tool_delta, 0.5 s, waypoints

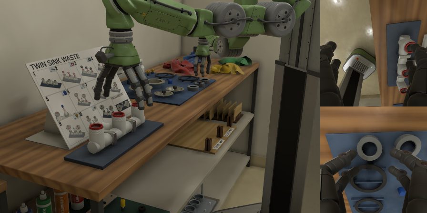R 226 426 1932, -1 100 0, -44 0 -90, 57, tips 19 -37 147, 18 36 147, -18 37 147, -18 -37 147. L -98 279 940, 0 100 0, -83 0 56, 126, tips 18 74 147, 18 -74 147, -18 -74 147, -18 74 147. Base. Camera 492, 0 31 95, 100 0 0

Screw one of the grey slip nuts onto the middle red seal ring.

R515491503501501500499t500500500i500500500m500500500r500500500 L500500500 B500500500
